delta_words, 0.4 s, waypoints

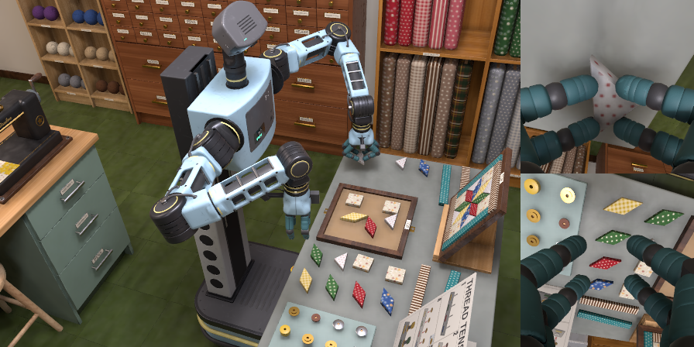R 4 987 945, 0 100 0, 12 0 99, 30, tips 19 -23 131, 19 23 131, -19 23 131, -19 -23 131. L 236 1204 1465, 0 100 0, -100 0 9, 10, tips 19 13 109, 19 -14 109, -19 -13 109, -19 13 109. Base. Camera 1250, -6 64 76, 100 10 0

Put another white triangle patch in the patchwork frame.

R right 0 cw 1 open 1t500500500i500500500m500500500r500500500 L right 10 up 6 near 96 ccw 38 close 10t500497498i500506497m500506496r500494495 B500500500
